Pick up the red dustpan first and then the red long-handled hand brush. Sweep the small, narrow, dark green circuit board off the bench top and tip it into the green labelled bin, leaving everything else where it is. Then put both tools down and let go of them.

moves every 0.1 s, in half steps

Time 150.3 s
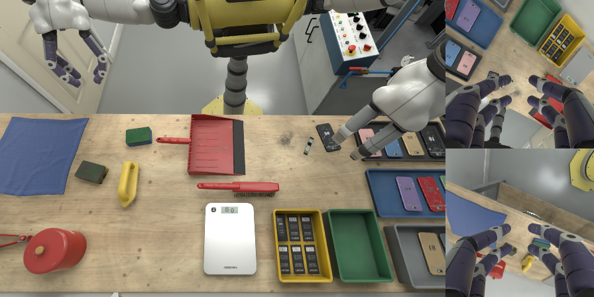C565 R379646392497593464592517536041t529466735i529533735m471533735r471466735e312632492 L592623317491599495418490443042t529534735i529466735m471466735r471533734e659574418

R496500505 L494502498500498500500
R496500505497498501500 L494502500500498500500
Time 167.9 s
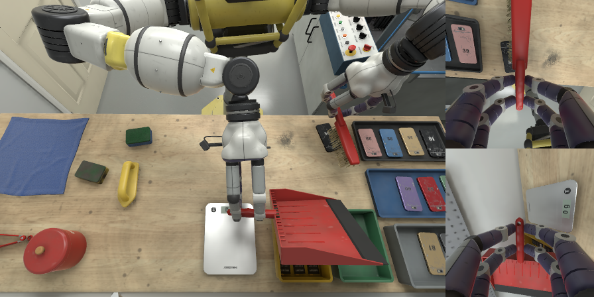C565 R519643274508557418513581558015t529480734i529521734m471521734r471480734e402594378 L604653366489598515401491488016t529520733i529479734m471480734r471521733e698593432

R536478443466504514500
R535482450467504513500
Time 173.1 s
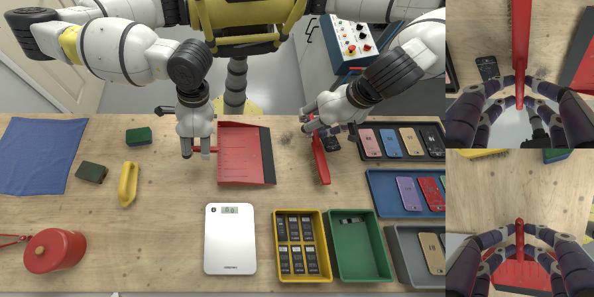C565 R480673333497599484499516599016t529480734i529521734m471521734r471480734e374603388 L588670354491598516401492492016t529520733i529479734m471480734r471521733e684598417

R498530506 L501522498
R501516503 L502514501
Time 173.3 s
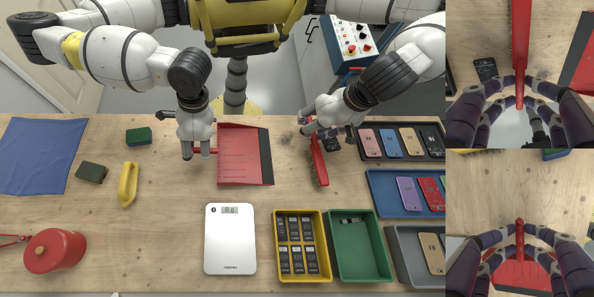C565 R480676333497599486499514599016t529480734i529521734m471521734r471480734e373605388 L588673353491598516401492492016t529520733i529479734m471480734r471521733e685600417

R500506500 L501506503
hold
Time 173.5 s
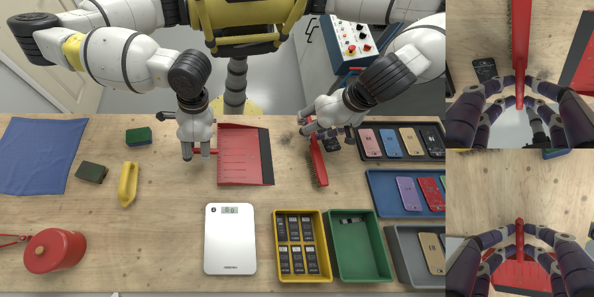C565 R480677333497599486499514599016t529480734i529521734m471521734r471480734e373605388 L588674354490598515401492492016t529520733i529479734m471480734r471521733e686600417

L500498500497500501500
Lt500479491m500539479
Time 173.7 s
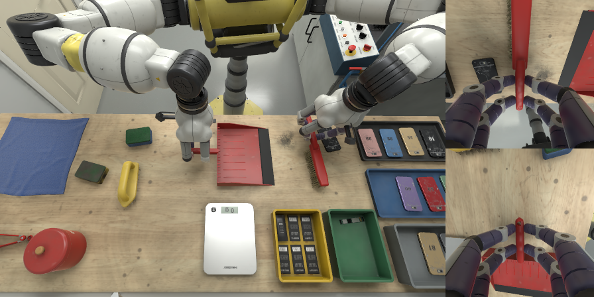C565 R480677333498599486499514599016t529480734i529521734m471521734r471480734e372606388 L588674354490598515401491492016t529520733i529479734m471480734r471521733e686600417

R499500502502500501500t500517493i500470485m500469485r500526489 L500500500499500502500t500484494i500529487m500530485r500475490
Rt500506498i500489496m500489496r500509497 Lt500495498i500510496m500511496r500491497
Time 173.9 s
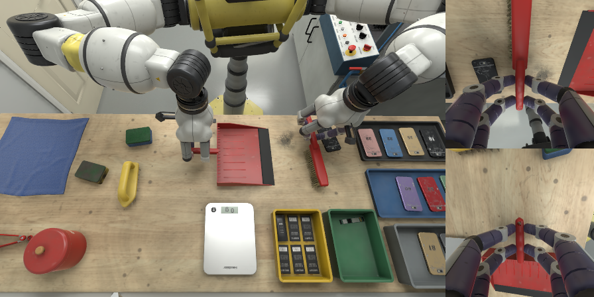C565 R480677333498599487499513599016t529480734i529521734m471521734r471480734e373606388 L588674354489598515401491492016t529520733i529479734m471480734r471521734e686601417

Rt500499500i500501500m500501500r500499500 Lt500501500i500499500m500499500r500501500
R500500500t500497500i500503500m500503500r500497500 Lt500503500i500497500m500497500r500503500
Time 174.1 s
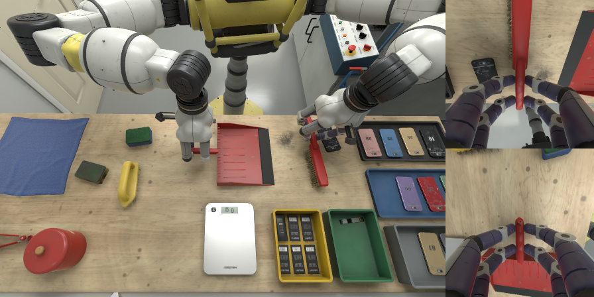C565 R480677333498599487499513599018t529478734i529522734m471522734r471478734e373606388 L588674354489598515401490492019t529522734i529478734m471478734r471522734e686601417

Rt500495500i500505500m500505500r500496500 Lt500505500i500495500m500495500r500504500
Rt500488500i500512500m500512500r500488500 Lt500512500i500489500m500488500r500511500
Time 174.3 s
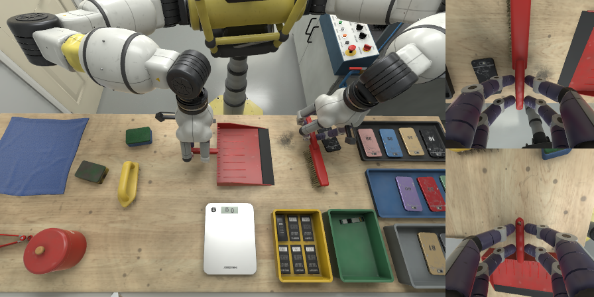C565 R480677333498599487499513599021t529477734i529524734m471524734r471477734e373606388 L588674354489598515401490492022t529523734i529476734m471477734r471524734e686601417

Lt500510500
Rt500494500i500507500m500507500r500492500 Lt500506500i500494500m500493500
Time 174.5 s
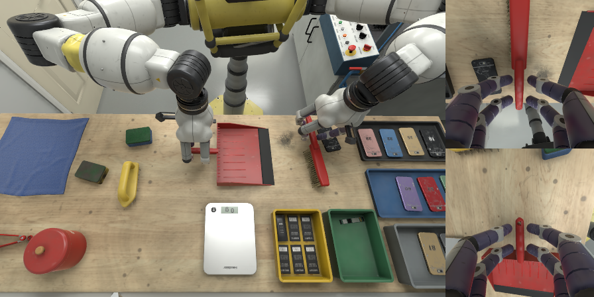C565 R480677333498599487499513599039t529467734i529532735m471532735r471469734e373606388 L588674354489598515401490492039t529532734i529468734m471468734r471531734e686601417

Lt500501501
hold
R500498500t500494500i500506500m500506500r500494500 L500498500t500507500i500493500m500493500r500507500
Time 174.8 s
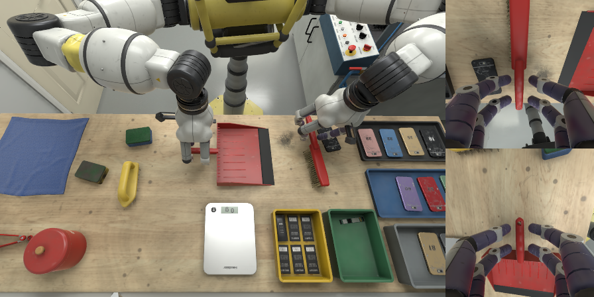C565 R480677333498599487499513599042t529466734i529534735m471534734r471466734e373606388 L588674354489598515401490492042t529534734i529466734m471466734r471534734e686601417

R500490500t500486500i500514500m500514500r500486500 L500490500t500514500i500486500m500486500r500514500e495488502
R500476500 L500478500
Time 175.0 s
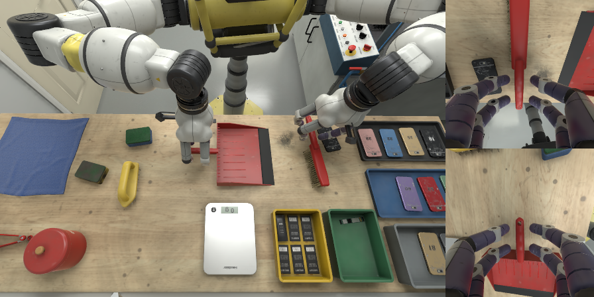C565 R480677333498599487499513599054t529460734i529540735m471540735r471460734e373605388 L588673354489598515401490492055t529540734i529460734m471460735r471540734e686600418

R501456503 L499458502
R502440505e510468508 L498440506
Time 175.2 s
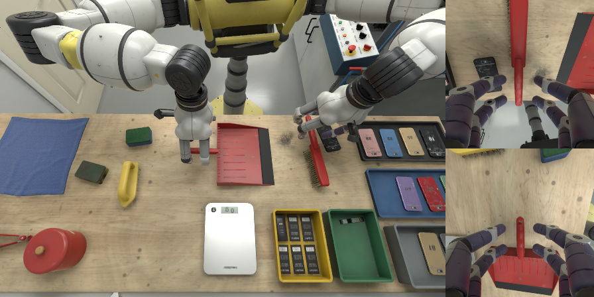C565 R480674333498599487499513599068t529453734i529546735m471546735r471454734e373604388 L588671354489598515401490492067t529547734i529454734m471454735r471546734e686598418

R505426515e511460511 L494424515
R507420526e513460512 L490418526501500498500
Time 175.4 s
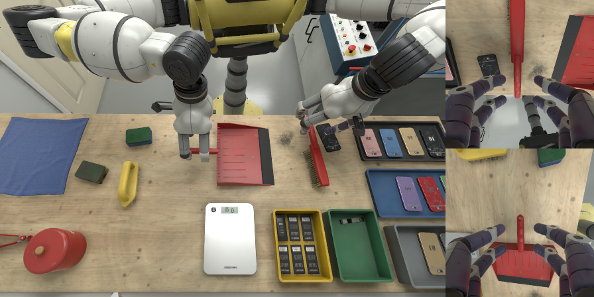C565 R480664335498599487499513599070t529452734i529548735m471548735r471452734e374600389 L587661355489598515401490492069t529547734i529453734m471452735r471548734e685594420

R508416533e514458512 L487416532
R510418534e514460512 L487420533
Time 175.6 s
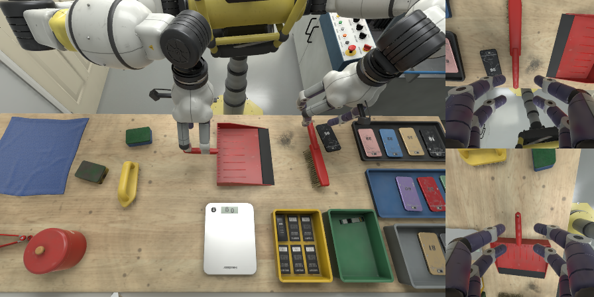C565 R481657337498599487499513599070t529452734i529548735m471548735r471452734e375595391 L586654358489598514401490492070t529547734i529453734m471452734r471548734e683590421

R509438527 L490436526
R505462519 L493460519
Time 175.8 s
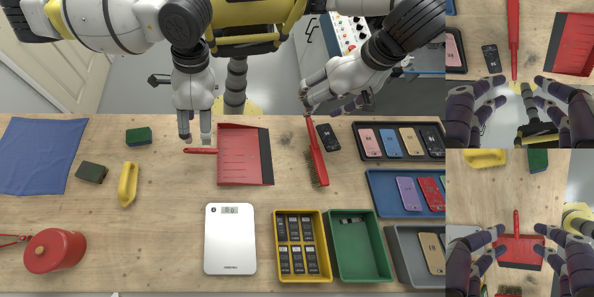C565 R482648341498599486499514599070t529452734i529548735m471548735r471452734e376592392 L585645361489598514401490492070t529547734i529453734m471452734r471548734e682586423

R501482507 L495484507
hold
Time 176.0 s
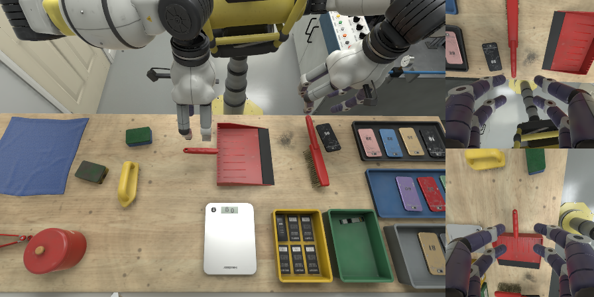C565 R482645343498599486499514599070t529452734i529548735m471548735r471452734e377591393 L584642363490598514401491492070t529547734i529453734m471452734r471548734e682585423

hold
hold
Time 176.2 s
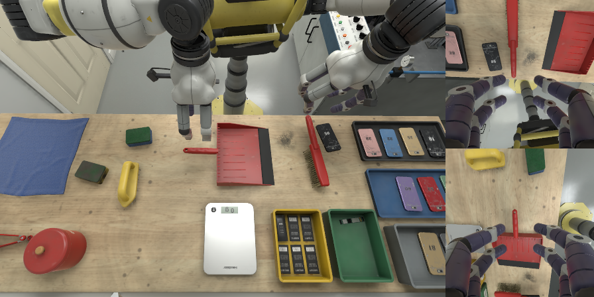C565 R482645343498599487499513599070t529452734i529548735m471548735r471452734e377591392 L584642363490598515401491492070t529547734i529453734m471452734r471548734e682585423

hold
hold
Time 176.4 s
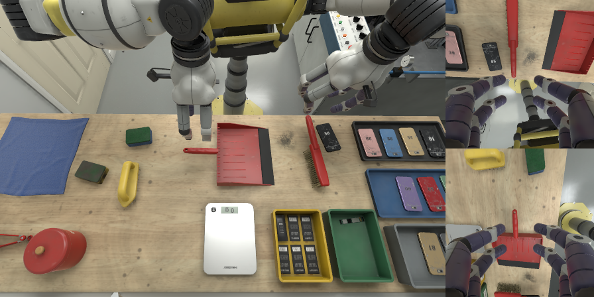C565 R482645343498599487499513599070t529452734i529548735m471548735r471452734e377591392 L584642363490598515401491492070t529547734i529453734m471452734r471548734e682585423

hold
hold
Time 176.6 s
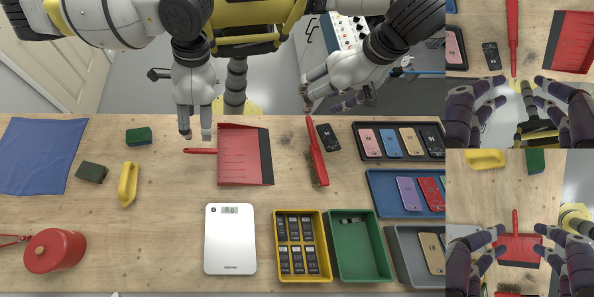C565 R482645343498599487499513599070t529452734i529548735m471548735r471452734e377591392 L584642363490598515401491492070t529547734i529453734m471452734r471548734e682585423

hold
hold
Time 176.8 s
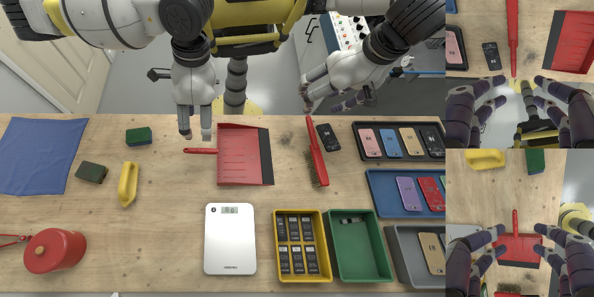C565 R482645343498599487499513599070t529452734i529548735m471548735r471452734e377591392 L584642363490598515401491492070t529547734i529453734m471452734r471548734e682585423

hold
hold
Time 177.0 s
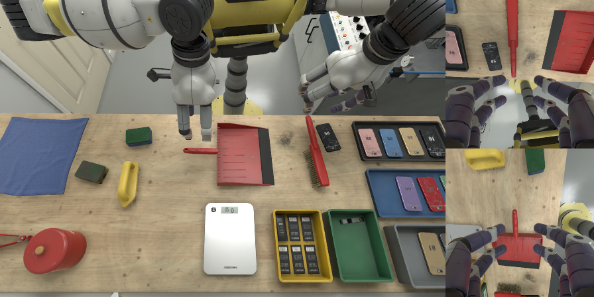C565 R482645343498599487499513599070t529452734i529548735m471548735r471452734e377591392 L584642363490598515401491492070t529547734i529453734m471452734r471548734e682585423

done
